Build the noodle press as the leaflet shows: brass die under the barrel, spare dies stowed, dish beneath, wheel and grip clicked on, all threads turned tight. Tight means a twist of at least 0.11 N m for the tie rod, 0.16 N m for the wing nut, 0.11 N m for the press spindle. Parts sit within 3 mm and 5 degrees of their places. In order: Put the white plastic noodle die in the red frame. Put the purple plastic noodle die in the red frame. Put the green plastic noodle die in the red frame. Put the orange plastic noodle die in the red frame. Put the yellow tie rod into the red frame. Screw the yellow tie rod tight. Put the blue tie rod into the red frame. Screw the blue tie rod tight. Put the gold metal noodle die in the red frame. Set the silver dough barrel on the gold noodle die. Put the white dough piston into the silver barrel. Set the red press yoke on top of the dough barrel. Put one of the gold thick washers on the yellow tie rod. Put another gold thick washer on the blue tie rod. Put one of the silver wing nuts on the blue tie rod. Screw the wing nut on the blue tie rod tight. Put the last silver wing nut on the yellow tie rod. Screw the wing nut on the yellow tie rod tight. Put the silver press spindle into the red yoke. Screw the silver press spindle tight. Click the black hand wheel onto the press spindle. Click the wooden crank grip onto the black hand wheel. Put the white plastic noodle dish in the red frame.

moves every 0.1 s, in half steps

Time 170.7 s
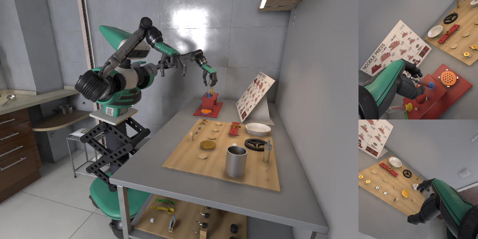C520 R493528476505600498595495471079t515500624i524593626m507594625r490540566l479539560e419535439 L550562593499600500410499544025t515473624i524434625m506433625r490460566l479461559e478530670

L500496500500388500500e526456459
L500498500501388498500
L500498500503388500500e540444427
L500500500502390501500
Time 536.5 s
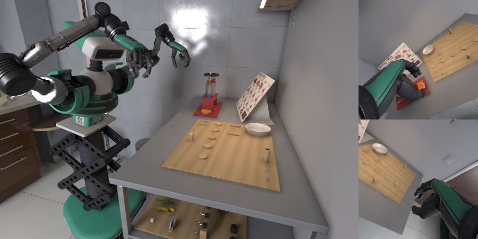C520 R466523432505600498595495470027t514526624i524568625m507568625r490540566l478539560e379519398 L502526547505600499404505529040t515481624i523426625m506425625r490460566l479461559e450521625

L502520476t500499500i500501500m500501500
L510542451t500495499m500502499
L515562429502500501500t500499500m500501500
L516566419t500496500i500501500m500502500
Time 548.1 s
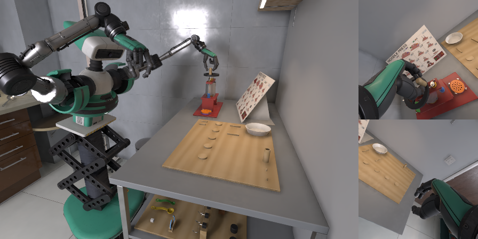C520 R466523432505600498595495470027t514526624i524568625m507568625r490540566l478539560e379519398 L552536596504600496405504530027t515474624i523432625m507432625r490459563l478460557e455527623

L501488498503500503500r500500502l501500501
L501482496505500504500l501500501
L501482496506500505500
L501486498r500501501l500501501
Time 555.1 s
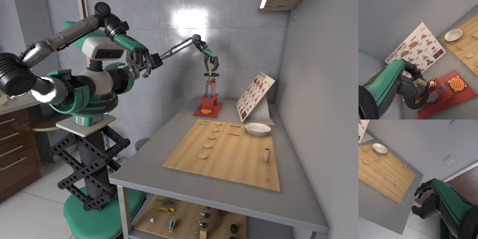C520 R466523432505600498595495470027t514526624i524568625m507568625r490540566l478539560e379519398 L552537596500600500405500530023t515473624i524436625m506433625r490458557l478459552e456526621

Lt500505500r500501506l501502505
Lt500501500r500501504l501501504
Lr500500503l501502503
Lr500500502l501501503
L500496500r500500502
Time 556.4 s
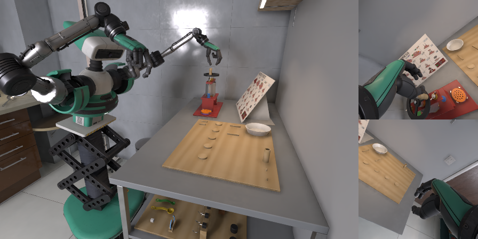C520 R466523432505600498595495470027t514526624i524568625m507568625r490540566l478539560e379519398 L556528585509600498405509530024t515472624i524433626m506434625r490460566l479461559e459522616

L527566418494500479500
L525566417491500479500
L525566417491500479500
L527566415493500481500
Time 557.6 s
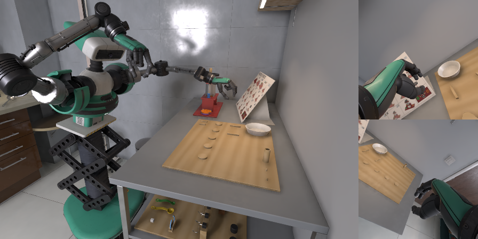C520 R466523432505600498595495470027t514526624i524568625m507568625r490540566l478539560e380519398 L574569533549586484418551526024t515473624i524433626m506434625r490460566l479461559e469536608

L527566418494500479500
L527568418494500479500
L530566418492498478500
L528566419492498478500e525566424
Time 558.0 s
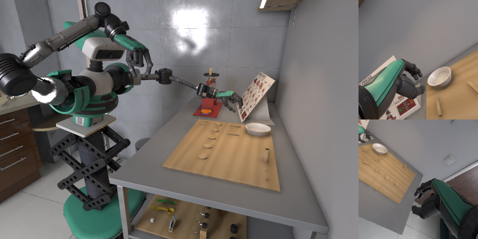C520 R466523432505600498595495470027t514526624i524568625m507568625r490540566l478539560e380519398 L580583516560577480426563524024t515473624i524433626m506434625r490460566l479461559e476548596

L528560427494498479500
L523548438496500483500
L512530463496500489500
hold
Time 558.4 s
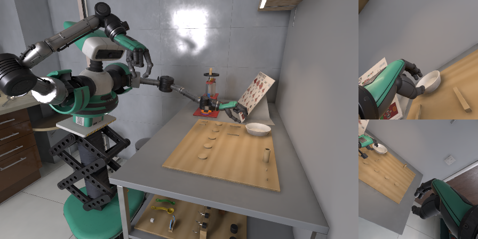C520 R466523432505600498595495470027t514526624i524568625m507568625r490540566l478539560e380519398 L584592504567571478433571522024t515473624i524433626m506434625r490460566l479461559e478559582

hold
hold
hold
hold
L507514501500498500500
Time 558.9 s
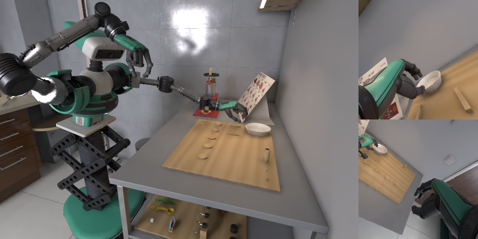C520 R466523432505600498595495470027t514526624i524568625m507568625r490540566l478539560e380519398 L584591505567570478433571522024t515473624i524433626m506434625r490460566l479461559e478559582

L512528502
L514536499
L517536496502500501500
L518534494
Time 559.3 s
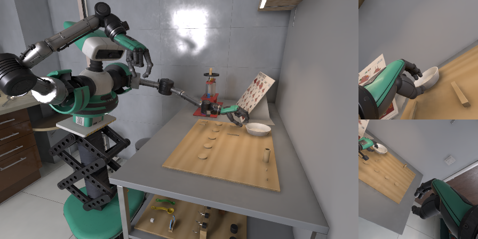C520 R466523432505600498595495470027t514526624i524568625m507568625r490540566l478539560e380519398 L587598505567571479432571521024t515473624i524433626m506434625r490460566l479461559e478563578

L515530494
L508518499
L503508500
hold
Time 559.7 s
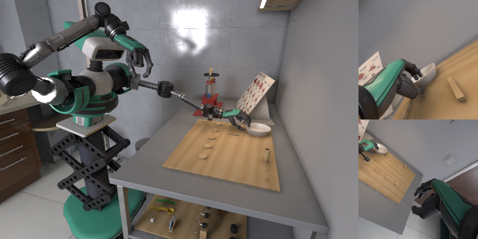C520 R466523432505600498595495470027t514526624i524568625m507568625r490540566l478539560e380519398 L590602504567571479432570522024t516472624i524433626m506434625r490460566l479461559e478566573

Lt499498500i500504500m500503500
Lt499496500i500506500m500505500
Lt500496500i500506500m500505500
Lt500496500i500506500m500505500
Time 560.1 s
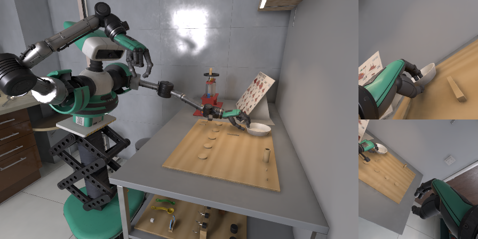C520 R466523432505600498595495470027t514526624i524568625m507568625r490540566l478539560e380519398 L590603504567571479432570522015t515469624i524439626m506439625r490460566l479461559e478566573

Lt500496500i500506500m500505500
Lt500496500i500507500m500505500
Lt500495500i500507499m500505500
Lt500495500i499506499m500505500
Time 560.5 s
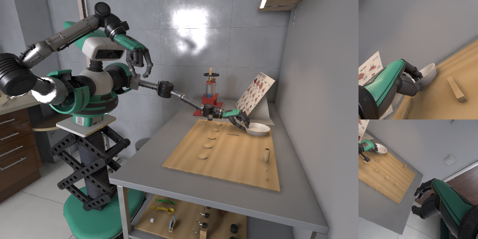C520 R466523432505600498595495470027t514526624i524568625m507568625r490540566l478539560e380519398 L590603504567571479432570522004t515464625i524446626m506445626r490460566l479461559e478566573

Lt500499499i499503499m500501499
Lt501493497i498505498m500503498r500500499
Lt501486495i498508497m499506497r500500497l500500497
Lt502482493i498509496m499507496l501500497
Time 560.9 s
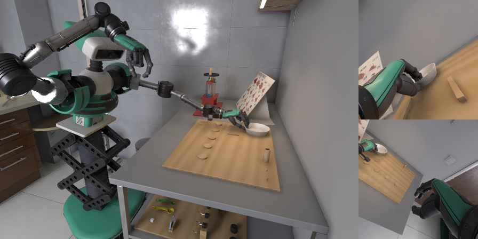C520 R466523432505600498595495470027t514526624i524568625m507568625r490540566l478539560e380519398 L590603504567571479432570522002t515463624i524447626m506446625r490460565l479461558e478566573

Lt502483494r500500497
L499496502m500507496r500500497l501499498
L500484500l500500498
L500470500i498508497r500500497l500500498
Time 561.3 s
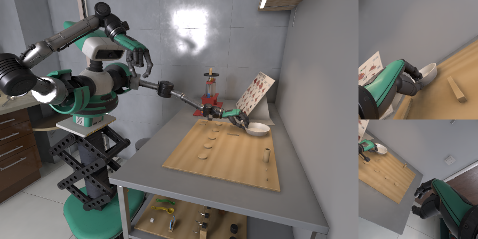C520 R466523432505600498595495470027t514526624i524568625m507568625r490540566l478539560e380519398 L590602504567571479432570522000t515462624i524448625m507446625r490460561l479460555e478565574

L500458500l500500498e505472509
L497452500r500499497l500499498e505468512
L498452499e504472511
L500462500e504480508
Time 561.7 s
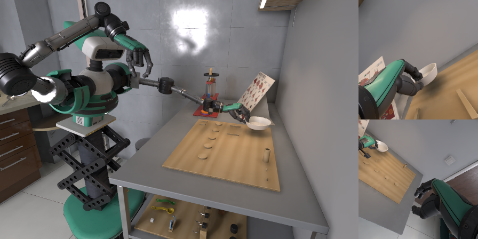C520 R466523432505600498595495470027t514526624i524568625m507568625r490540566l478539560e379519398 L589593504567571479432570522000t515462624i524448625m507446625r490459558l479460553e479560576

L502478501m499508496r500499499l500499499e502488504
L500490500e500494503
hold
Lr499499499l500499499
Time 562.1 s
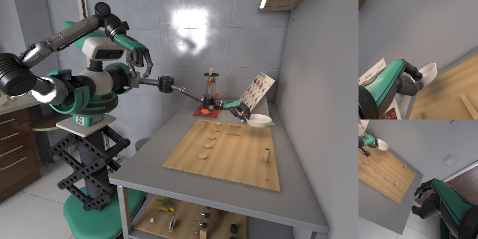C520 R466523432505600498595495470027t514526624i524568625m507568625r490540566l478539560e379519398 L590590504567571479432570522000t515462624i524448625m507446625r490459557l478459552e479558576

L497494500
L494476500
L484456500498504499500
L453452497500514500500
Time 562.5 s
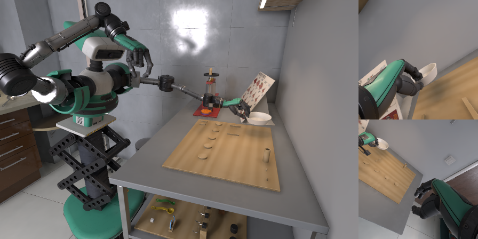C520 R466523432505600498595495470027t514526624i524568625m507568625r490540566l478539560e379519398 L588586504567571478433571522000t515462624i524448625m507446625r490458556l478458551e479556579

L420460498499524502500e487470583
L399470499499530502500e478474594
L392478498499534502500e474482590
L389486496499536502500e470486582
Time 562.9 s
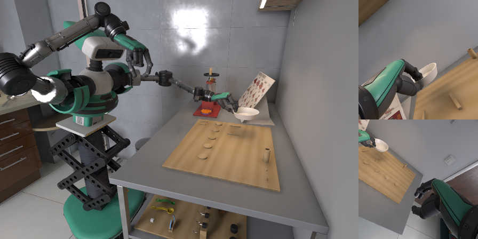C520 R466523432505600498595495470027t514526624i524568625m507568625r490540566l478539560e379519398 L569579503562571465438571534000t515462624i524448625m507446625r490458556l478458551e475551597

L389486496497536503500
L389482496499536504500
L387482494500536503500
L389482493499536502500
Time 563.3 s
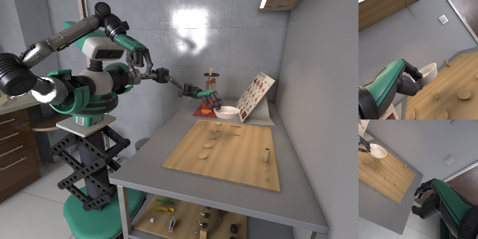C520 R466523432505600498595495470027t514526624i524568625m507568625r490540566l478539560e379519398 L546575502550571451447570548000t515462624i524448625m507446625r490458556l478458551e468549611

L393486494497534503500
L407486495499530504500
L424488497500524503500
L454494498499516502500
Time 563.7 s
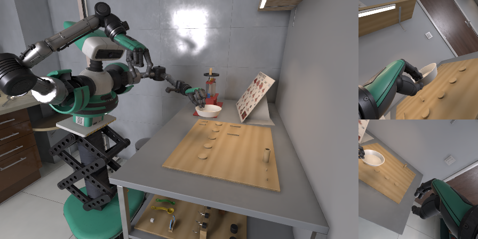C520 R466523432505600498595495470027t514526624i524568625m507568625r490540566l478539560e379519398 L527572500538572442457570557000t515462624i524448625m507446625r490458556l478458551e463546619

hold
hold
hold
L500498500t503484494r500499500
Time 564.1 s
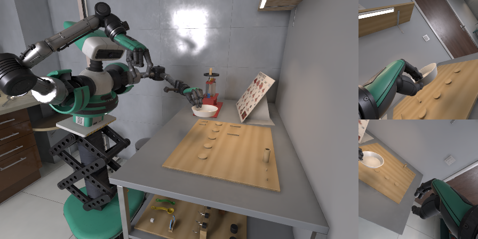C520 R466523432505600498595495470027t514526624i524568625m507568625r490540566l478539560e379519398 L524573500536571440458570558000t515462624i524448625m507446625r490458556l478458551e462546619

hold
B500500505
B500500516
B500500528
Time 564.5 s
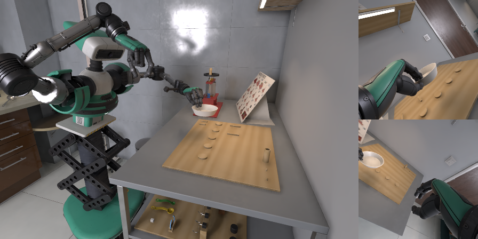C520 R467523433505600498596495472027t514526624i524568625m507568625r490540566l478539560e382519399 L525572503537572441457570557000t515462624i524448625m507446625r490457556l478458551e460546621

B499500540
B499500550
B499500560
B500500568
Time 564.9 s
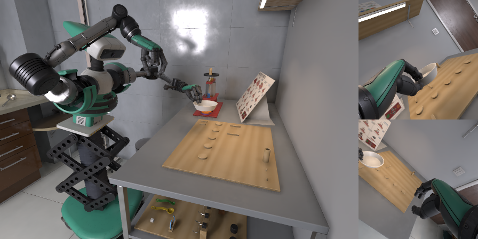C520 R479523448505600499599495485027t514526624i524568625m507568625r490540566l478539560e399519401 L526572524545571446450570551000t515462624i524448625m507446625r490457556l478458551e446546632

B500500574
B499501579
B499501582
B499500583
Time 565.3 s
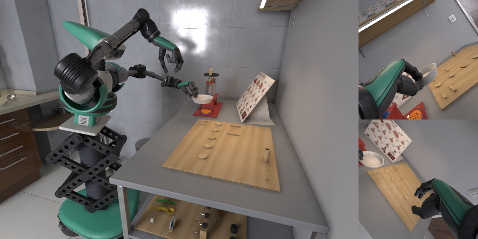C520 R493523474505600500600495507027t514526624i524568625m507568625r490540566l478539560e425519410 L522573559556572458439570538000t515462624i524448625m507446625r490457556l478458551e420546646

B499500582
B499500579
B500500574
B500500568
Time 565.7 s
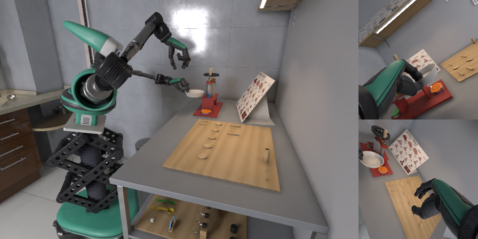C520 R501523502505600501595495530027t514526624i524568625m507568625r490540566l478539560e449519425 L510572592564571471432570524000t515462624i524448625m507446625r490457556l478458551e391546654

B499501560
B499500550
B500500540
L500498497 B500500529
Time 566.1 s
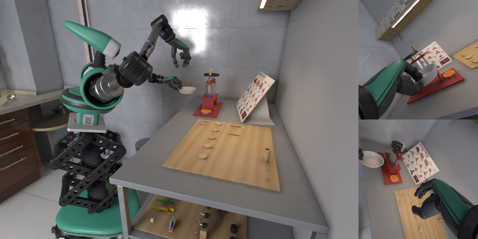C520 R502522522505600502590495544027t514526624i524568625m507568625r490540566l478539560e463519438 L498572612568571481430570513000t515462624i524448625m507446625r490457556l478458551e371546655

B500500516
hold
hold
hold
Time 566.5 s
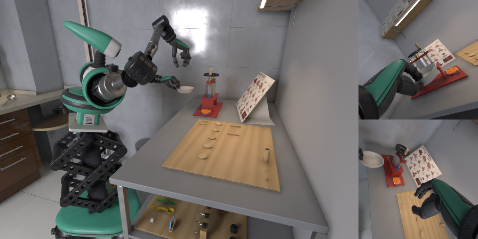C520 R503523526505600502589495546027t514526624i524568625m507568625r490540566l478539560e465519441 L496572615568571483429570511000t515462624i524448625m507446625r490457556l478458551e367546655

hold
hold
L512516507
L528534513t504484494
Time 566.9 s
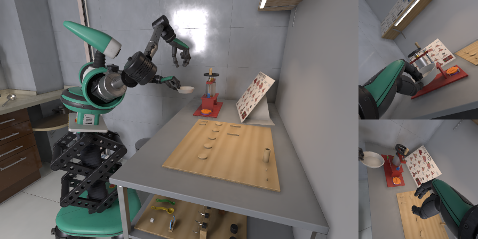C520 R502523525505600502589495546027t514526624i524568625m507568625r490540566l478539560e465519441 L497575616568572483429570511000t515462624i524448625m507446625r490457556l478458551e368547655

L544556522
L553566527500502500500
L552578528
L545580524
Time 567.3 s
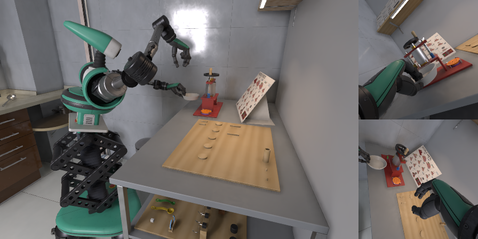C520 R503523526505600502589495546027t514526624i524568625m507568625r490540566l478539560e465519441 L508589621567572482429569512000t516462624i524448625m507446625r490457556l478458551e377557654

L527570515
L510554506
L502530501
hold
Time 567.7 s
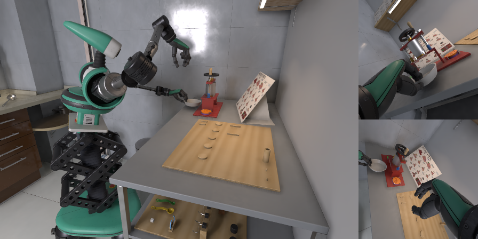C520 R503523526505600502589495546027t514526624i524568625m507568625r490540566l478539560e465519441 L510599622567572482429570512000t516462624i524448625m507446625r490457556l478458551e380568651

hold
L500498500
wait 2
L499498502
hold
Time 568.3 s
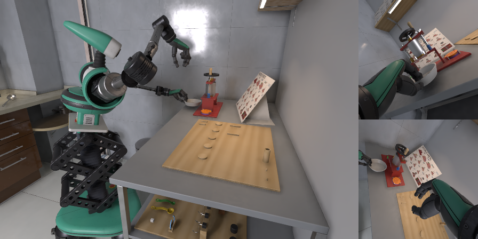C520 R503523526505600502589495546027t514526624i524568625m507568625r490540566l478539560e465519441 L510599623568572483429570512000t516462624i524448625m507446625r490457556l478458551e380568650

hold
hold
L516502493501500493500
L533506486499500489500
L544510482499500489500
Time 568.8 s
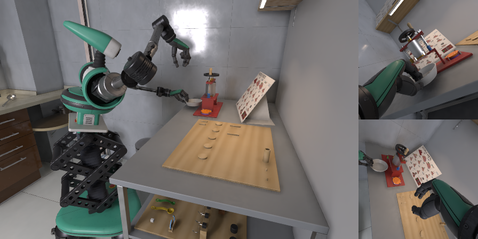C520 R502523526505600502589495546027t514526624i524568625m507568625r490540566l478539560e465519441 L514599621570569482432572512000t516462624i524448625m507446625r490457556l478458551e382573648

L548504483499500492500
L549502481500500494500
L551500483
L551498483
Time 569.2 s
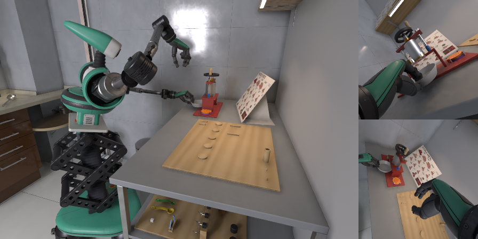C520 R503523526505600502589495546027t514526624i524568625m507568625r490540566l478539560e465519441 L524600618573566482435575512000t516462624i524448625m507446625r490457556l478458551e391578642

L551498483
L550500484
L547500485
L540500487
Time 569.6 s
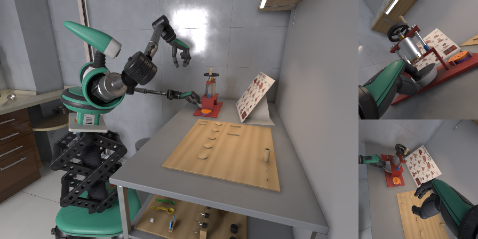C520 R503523526505600502589495546027t514526624i524568625m507568625r490540566l478539560e465519441 L535600615573566482435575512000t516462624i524448625m507446625r490457556l478458551e402577637

L530500489
L522502492
L518502494
L511500496t503484494i498507497
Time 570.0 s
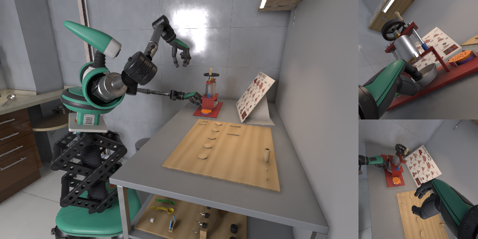C520 R503523526505600502589495546027t514526624i524568625m507568625r490540566l478539560e465519441 L540601613573566482435575512000t516462624i524448625m507446625r490457556l478458551e407577632

hold
hold
hold
L500500500
hold
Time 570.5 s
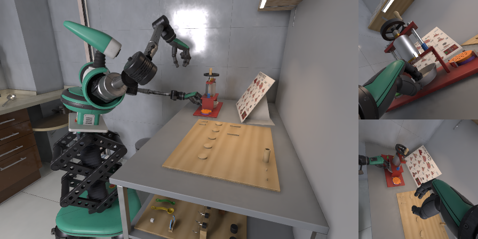C520 R503523526505600502589495546027t514526624i524568625m507568625r490540566l478539560e465519441 L541601613573566482435575512000t516462624i525448625m507446625r490457556l478458551e408577632

hold
L501500498
hold
hold
